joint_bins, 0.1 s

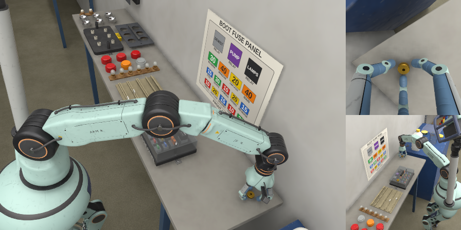R joints 30 59 47 4 67 -151, 578 -343 897, 1 -1 -100, -49 87 -1, 39, tips 0 -28 147, 24 14 147, -24 14 147. Torso joints 278. Base. Camera 44 -647 1753, 37 63 -69, 89 -44 7

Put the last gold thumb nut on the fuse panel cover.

128 128 128 128 128 128 57 128 132 128 124 125 128 132 125 128 128 128 128 128
